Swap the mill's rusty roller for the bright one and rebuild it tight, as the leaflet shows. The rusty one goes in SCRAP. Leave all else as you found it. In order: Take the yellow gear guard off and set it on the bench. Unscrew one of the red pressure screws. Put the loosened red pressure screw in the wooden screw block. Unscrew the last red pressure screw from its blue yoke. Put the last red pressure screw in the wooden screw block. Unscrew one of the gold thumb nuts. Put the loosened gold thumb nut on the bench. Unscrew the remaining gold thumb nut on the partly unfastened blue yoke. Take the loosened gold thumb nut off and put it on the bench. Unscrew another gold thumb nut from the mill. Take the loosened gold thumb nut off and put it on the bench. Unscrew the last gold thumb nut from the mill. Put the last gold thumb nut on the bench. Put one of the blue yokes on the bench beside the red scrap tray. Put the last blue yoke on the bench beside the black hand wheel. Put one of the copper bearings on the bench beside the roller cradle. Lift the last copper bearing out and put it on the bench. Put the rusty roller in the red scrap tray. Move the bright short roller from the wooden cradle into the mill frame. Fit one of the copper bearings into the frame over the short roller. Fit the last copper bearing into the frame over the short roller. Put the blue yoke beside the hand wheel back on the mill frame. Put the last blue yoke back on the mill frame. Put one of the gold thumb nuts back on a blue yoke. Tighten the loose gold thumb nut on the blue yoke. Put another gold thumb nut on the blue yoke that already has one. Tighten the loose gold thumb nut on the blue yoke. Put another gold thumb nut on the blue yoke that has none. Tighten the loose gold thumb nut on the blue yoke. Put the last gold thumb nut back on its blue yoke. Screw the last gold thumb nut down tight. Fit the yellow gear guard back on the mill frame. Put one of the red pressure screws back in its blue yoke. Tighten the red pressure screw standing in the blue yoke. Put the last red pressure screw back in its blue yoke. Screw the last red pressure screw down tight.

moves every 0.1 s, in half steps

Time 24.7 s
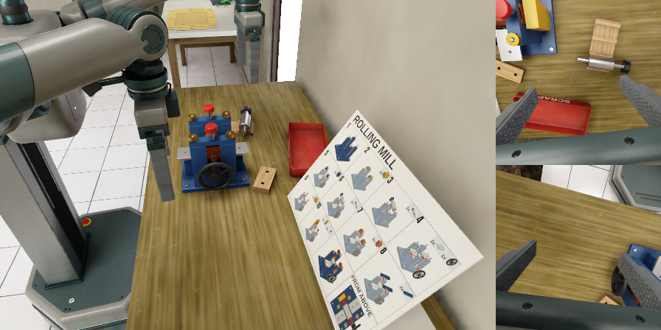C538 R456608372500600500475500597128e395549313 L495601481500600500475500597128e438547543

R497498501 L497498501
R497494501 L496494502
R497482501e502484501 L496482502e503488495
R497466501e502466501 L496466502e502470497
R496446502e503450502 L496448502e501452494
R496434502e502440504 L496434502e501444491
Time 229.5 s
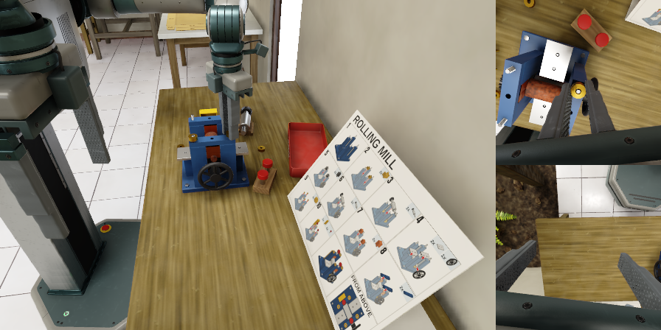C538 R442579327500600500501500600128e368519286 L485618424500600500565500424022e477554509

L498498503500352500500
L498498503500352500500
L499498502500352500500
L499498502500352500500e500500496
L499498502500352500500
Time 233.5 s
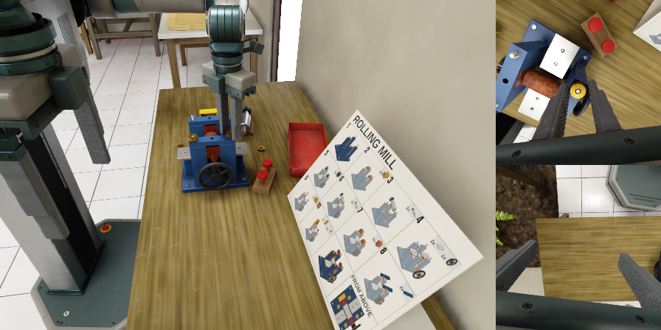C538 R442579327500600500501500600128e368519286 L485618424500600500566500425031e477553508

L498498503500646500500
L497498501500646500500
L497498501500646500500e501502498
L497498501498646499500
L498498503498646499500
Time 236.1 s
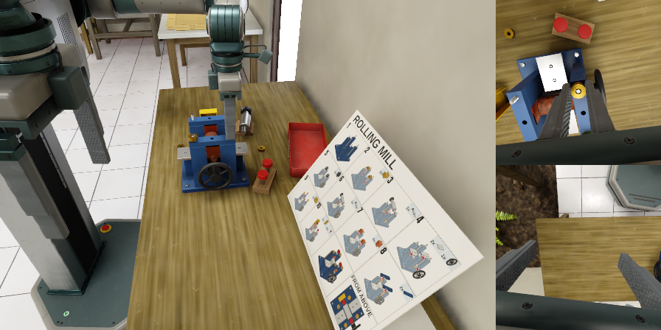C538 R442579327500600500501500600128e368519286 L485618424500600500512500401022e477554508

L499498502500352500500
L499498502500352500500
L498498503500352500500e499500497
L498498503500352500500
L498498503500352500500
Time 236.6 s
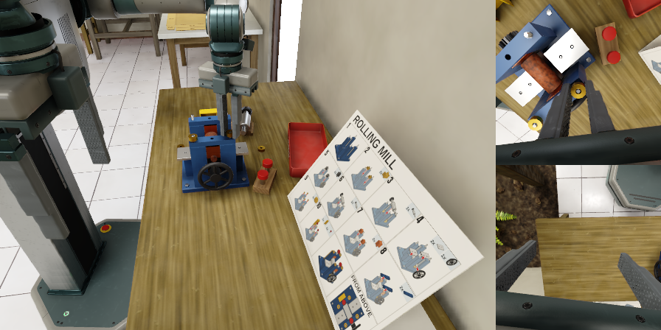C538 R442579327500600500501500600128e368519286 L485618424500600500595500470022e477553509

L499498502500352500500e500498496
L499498502500352500500
L499498502500352500500
L499498502500352500500e500498496
L499498502500352500500
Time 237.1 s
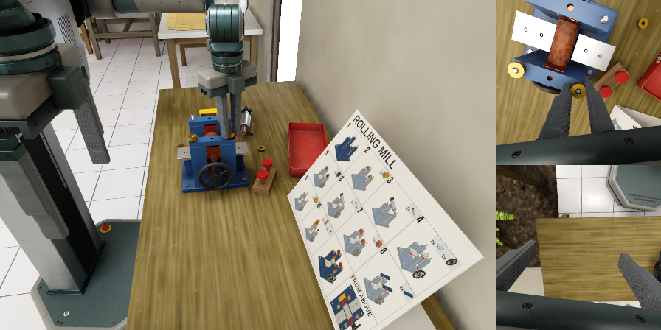C538 R442579327500600500501500600128e368519286 L485618424500600500580500559022e477553508

L499498502500352500500
L498496503500352500500e499496497
L498496503500352500500
L498494503500352500500
L498494503500352500500
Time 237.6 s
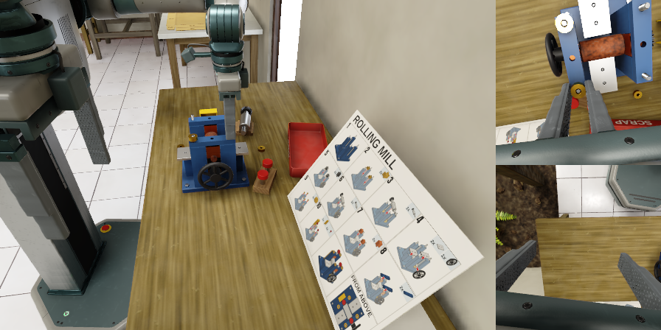C538 R442579327500600500501500600128e368519286 L485618424500600500479500598022e477552508

L499492502500350500500e500494496
L499492502500358500500e499488497
L499492502500398500500e500492496
L499492502500444500500e499496497
hold
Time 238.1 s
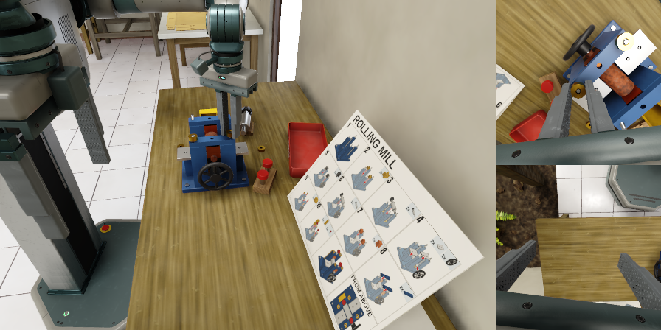C538 R442579327500600500501500600128e367519286 L485618424500600500413500549022e477552508

hold
hold
hold
L498494503500546500510
L499496502500592500509
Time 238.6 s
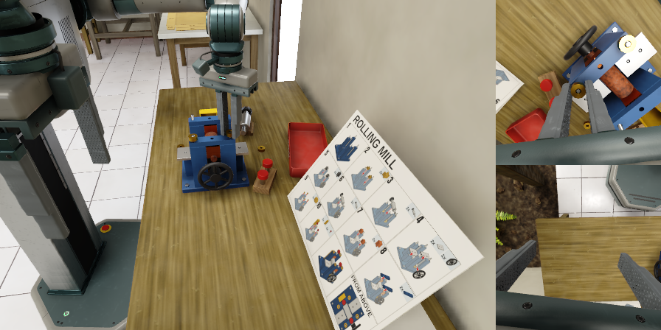C538 R442579327500600500501500600128e367519286 L485618424500600500413500550032e477551508

L496498502500630500500
L496504502500642500500e500506496
L497502501500644500500
L499500502500646500500
L497498501500646500500
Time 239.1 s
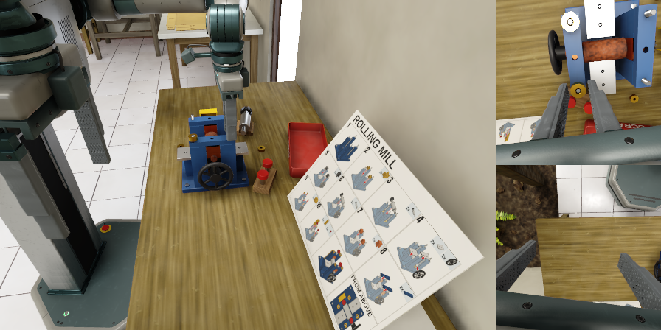C538 R442579327500600500501500600128e367519286 L485618424500600500491500600031e477552508

L496498502500646500500
L498498503500646500500e500504496
L498498503500646500500
L499498502500646500500
L497498501500644500500e500500496
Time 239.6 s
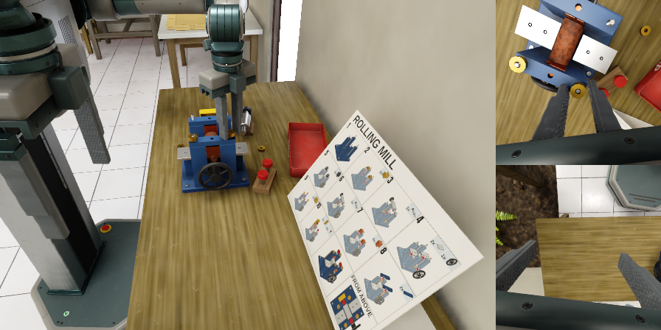C538 R442579327500600500501500600128e367519286 L485618424500600500581500559031e477553508

L497498501500644500500
L499498502500646500500
L498500503500646500500
L498498503500646500500
L496498502500646500500e499502497
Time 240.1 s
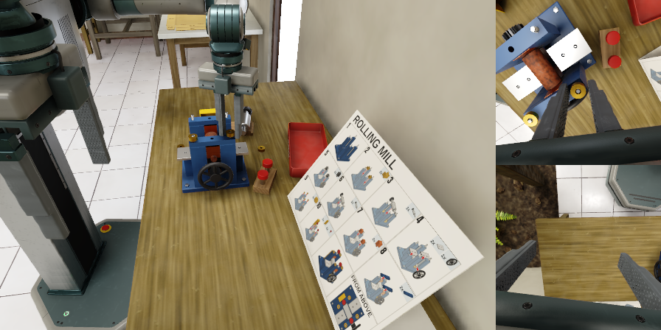C538 R442579327500600500501500600128e367519286 L485618424500600500596500471031e477554508

L497498501500646500500
L497498501500646500500
L499496502500646500500e500502500
L499498502498646499500
L498498503498646499500
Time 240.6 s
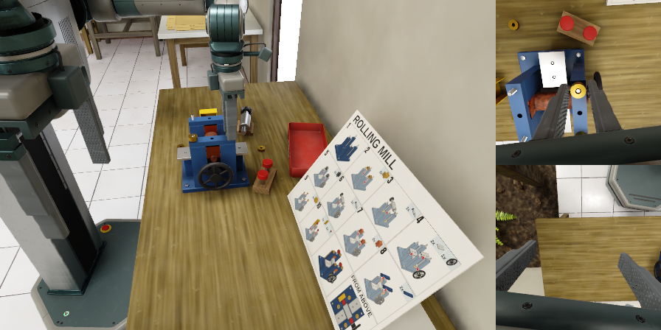C538 R442579327500600500501500600128e367519286 L485618424500600500514500401031e477554508

L496500502500646500500e500502500
L498498503500644500500
L499498502500644500500
L499498502500640500500
L499498502500616500500
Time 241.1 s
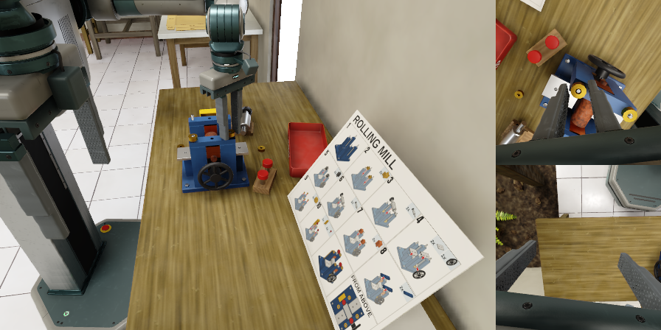C538 R442579327500600500501500600128e367519286 L485618424500600500423500436031e477555508

L496498502500586500500
Re502500501 L497498501500550500500e499496497
hold
hold
L498498503500502500487
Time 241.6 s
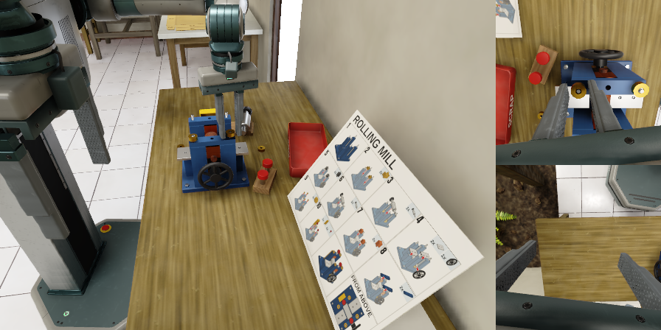C538 R442579327500600500501500600128e367519286 L485618423500600500405500470031e477554508

L498498503
hold
hold
L498498503500492500494
L498498503500452500500
L498498503500408500500
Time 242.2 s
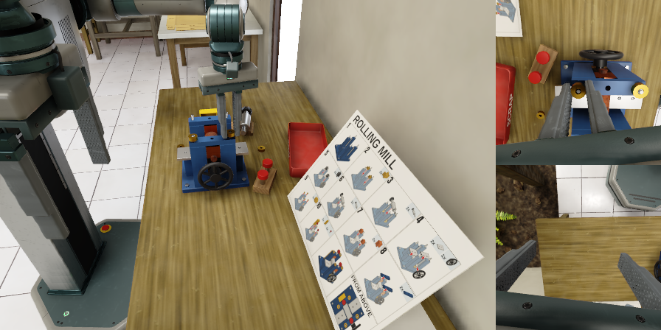C538 R442579327500600500501500600128e367519286 L485618423500600500406500465022e477554508

L498498503500372500500
L498498503500358500500e500500496
L498498503500354500500
L498498503500352500500
L496498502500352500500e499496497
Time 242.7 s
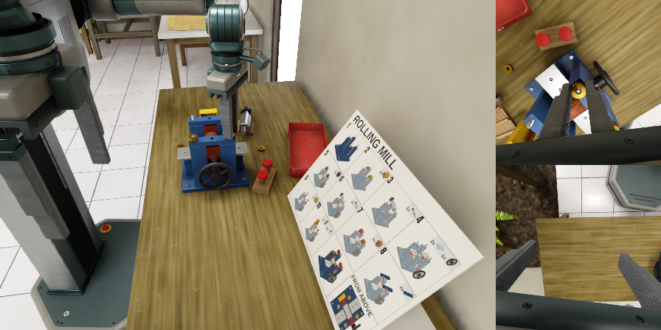C538 R442579327500600500501500600128e367519286 L485618424500600500465500406022e477555508

L496498502500352500500
L496498502500352500500
L496498502500352500500
L496498502500352500500e500498496
L497498501500352500500
